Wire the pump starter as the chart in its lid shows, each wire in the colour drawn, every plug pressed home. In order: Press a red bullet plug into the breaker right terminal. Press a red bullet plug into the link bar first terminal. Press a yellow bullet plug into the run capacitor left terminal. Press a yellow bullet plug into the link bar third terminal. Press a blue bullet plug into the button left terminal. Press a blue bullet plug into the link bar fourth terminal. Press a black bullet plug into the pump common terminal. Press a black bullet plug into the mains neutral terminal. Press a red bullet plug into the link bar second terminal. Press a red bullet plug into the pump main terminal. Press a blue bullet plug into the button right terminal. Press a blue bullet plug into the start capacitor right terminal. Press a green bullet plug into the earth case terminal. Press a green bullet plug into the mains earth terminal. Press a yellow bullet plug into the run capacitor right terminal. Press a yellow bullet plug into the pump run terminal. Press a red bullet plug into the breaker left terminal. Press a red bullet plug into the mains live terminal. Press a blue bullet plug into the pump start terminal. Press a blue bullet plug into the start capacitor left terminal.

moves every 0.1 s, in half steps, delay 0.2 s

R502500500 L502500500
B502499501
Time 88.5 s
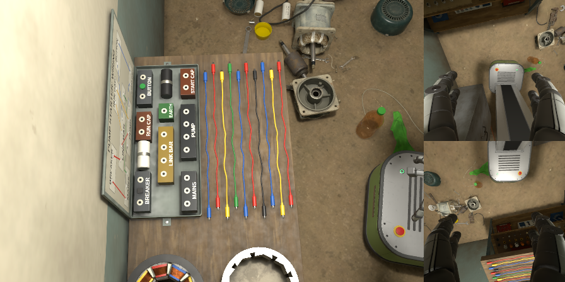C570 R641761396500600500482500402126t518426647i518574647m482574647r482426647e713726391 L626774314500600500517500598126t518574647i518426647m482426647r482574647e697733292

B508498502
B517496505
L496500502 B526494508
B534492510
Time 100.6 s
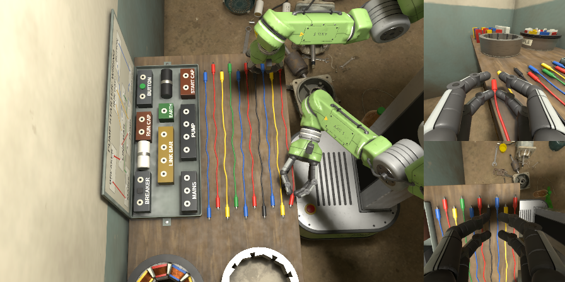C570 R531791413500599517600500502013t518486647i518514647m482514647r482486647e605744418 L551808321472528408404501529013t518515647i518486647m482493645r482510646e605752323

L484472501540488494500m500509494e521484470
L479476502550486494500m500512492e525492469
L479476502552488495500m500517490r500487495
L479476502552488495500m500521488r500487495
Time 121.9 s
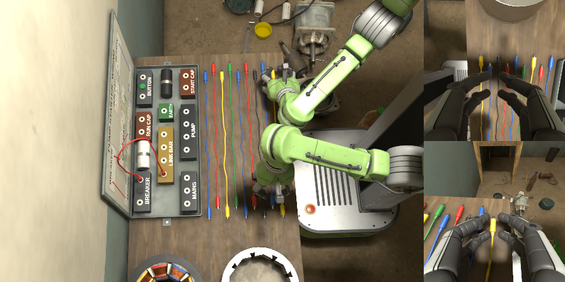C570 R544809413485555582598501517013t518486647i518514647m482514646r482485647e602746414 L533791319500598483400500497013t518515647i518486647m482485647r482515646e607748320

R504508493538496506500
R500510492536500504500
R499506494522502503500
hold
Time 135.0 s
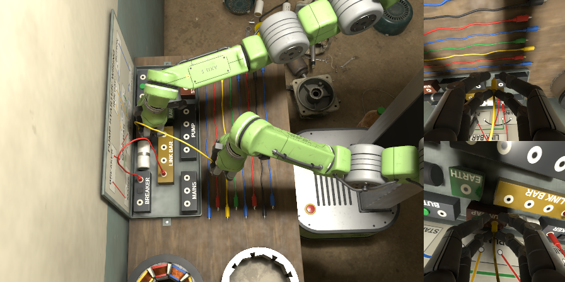C570 R447799367472596495528503404013t518486647i518514647m482514646r482486646e537728395 L499782334474597503489500401013t518515647i518486647m482491646r482509646e585754323

R528442504m500500501r500500501
R547432508m500498500r500502500
R574436516
R593448526m500498499 L498498508500502500500
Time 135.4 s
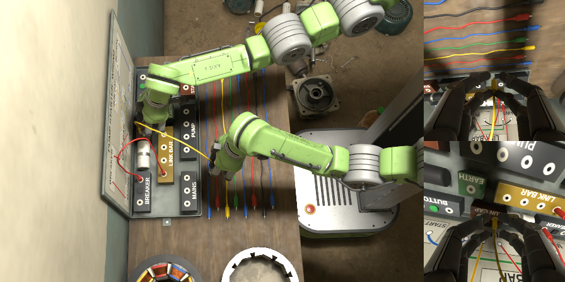C570 R452789368471596495528504404013t518486647i518514647m482516647r482484647e543732396 L499782334474596503489500401013t518515647i518486647m482491646r482509646e585754323

R609468536498500498500 L481496539500512500500
R620486540497500495500 L460494571500520498500
R625496545499500494500 L428496570500516500500
R623498547500498492500 L401502552500508500500
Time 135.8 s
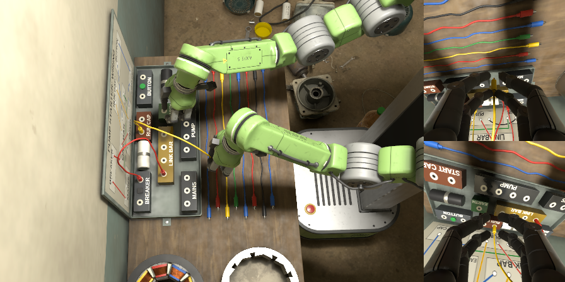C570 R473781374471596494528502404013t518486647i518514647m482515646r482485646e561743403 L495781341475597505482500402013t518515647i518486647m482491646r482509646e580752325

R613502545502490492500 L388510535500504500500
R601506544506482491500 L390520528
R582510546511468488500 L410534520
R568512547515454487500 L434544514
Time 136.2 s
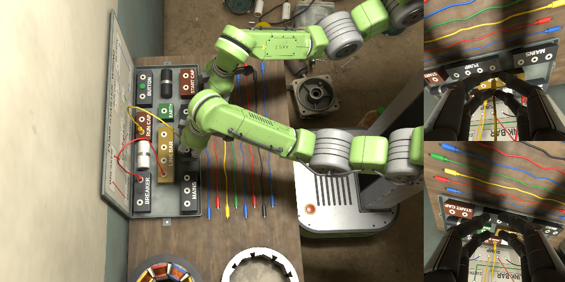C570 R499781385477597493537503407013t518486647i518514647m482514646r482485646e580749410 L471785351477597505477500403013t518515647i518486647m482491646r482509646e560745331

R557514547517446487500e528500514 L463540509e479492504
R554516546517444485500 L485526503
R554516546517444485500 L498512500
R554516546517444487500 L500504498
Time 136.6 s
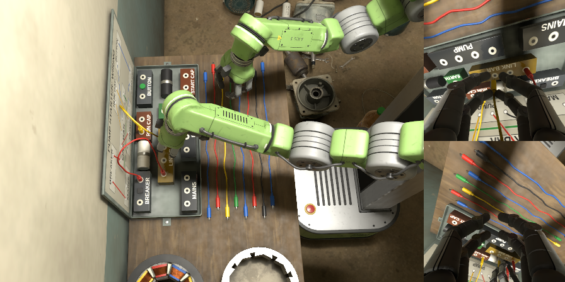C570 R509784393486599497566507425013t518486647i518514647m482514646r482485646e588748414 L463792353476597506477500403013t518515647i518486647m482491646r482509646e553742332

R550516543517444487500
R548516541519444488500
R548516541519444488500
R550516541517444487500
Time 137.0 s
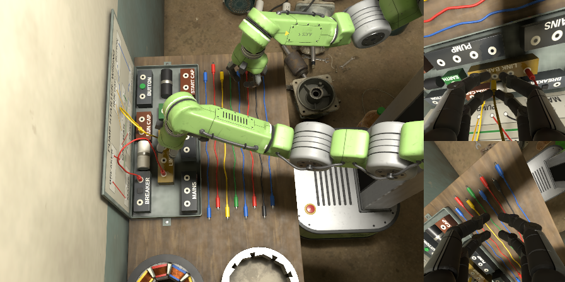C570 R520787403495600505590507458013t518486647i518514647m482514646r482485646e596745416 L463792353476597506477500403013t518515647i518486647m482491646r482509646e553743332

R549516539517444487500
R546514534517448489500
R530508521510468492500
R512502509505488497500
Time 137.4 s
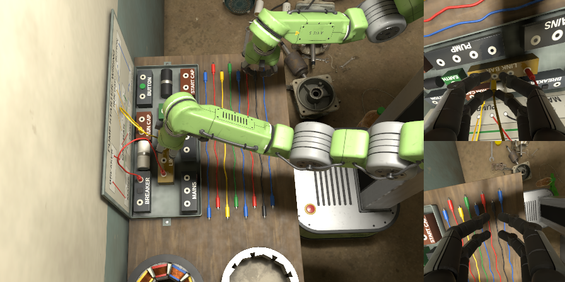C570 R530791411499599516600502497013t518486647i518514647m482514646r482485646e605742418 L463792353476597506477500403013t518515647i518486647m482491646r482509646e553743332

hold
hold
hold
hold
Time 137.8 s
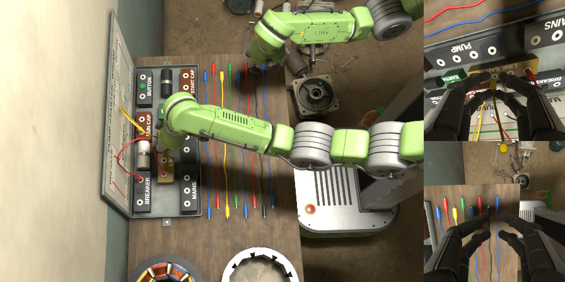C570 R531791413499598518600500503013t518486647i518514647m482514646r482485646e606742419 L463792353476597506477500403013t518515647i518486647m482491646r482509646e553743332

hold
R503500497 L502496498
hold
L502498498
hold
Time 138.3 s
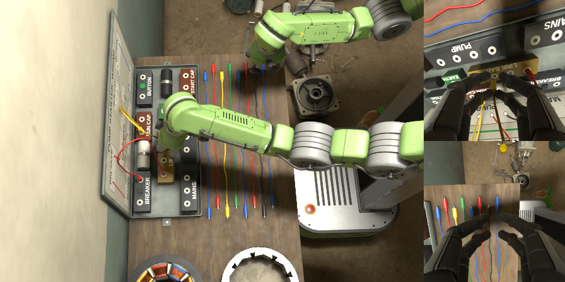C570 R531791412499598518600500503013t518486647i518514647m482514646r482485646e606742419 L463792352476597506477500403013t518515647i518486647m482491646r482509646e553743332

hold
L503504497
L501510494
L501512496
L502512498
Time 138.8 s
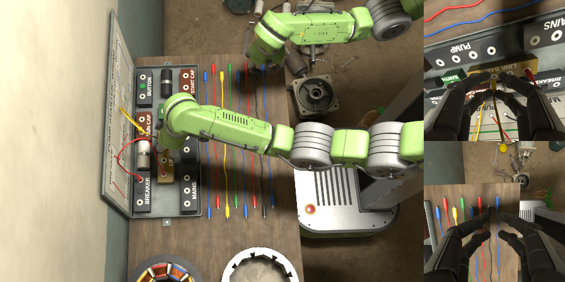C570 R531791412499598517600500503013t518486647i518514647m482514646r482485646e606742419 L463793352476597506477500403013t518515647i518486647m482491646r482509646e553743332

L502512500
L504512501500500502500
L506514499
L508516500
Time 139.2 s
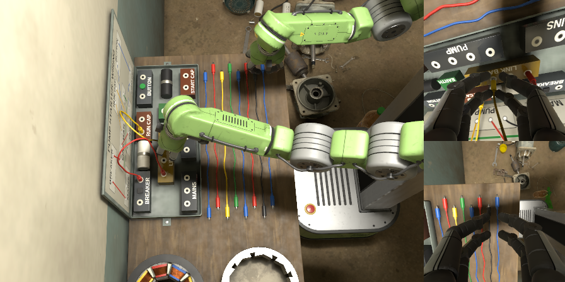C570 R531791412499598517600500503013t518486647i518514647m482514646r482485646e606742419 L463796352474597506477500403013t518515647i518486647m482491646r482509646e554744332

L508514500
L506512499
hold
hold
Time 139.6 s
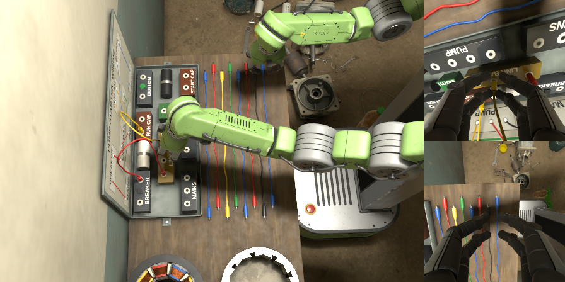C570 R532791412499598517600500503013t518486647i518514647m482514646r482485646e606742418 L464796352474596506477500403013t518515647i518486647m482491646r482508646e555745332

L504518499
L506528499
L509534498
L507532497
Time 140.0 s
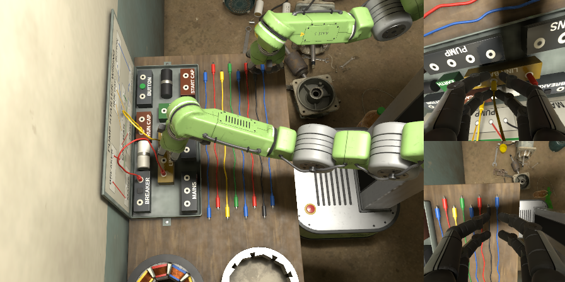C570 R532791412499598517600500503013t518486647i518514647m482514646r482485646e606742418 L463798352473596506478500403013t518515647i518486647m482491646r482508645e555745331

L509534496
hold
hold
R498514508522500501500 L507520497499500494500m500495502r500507502
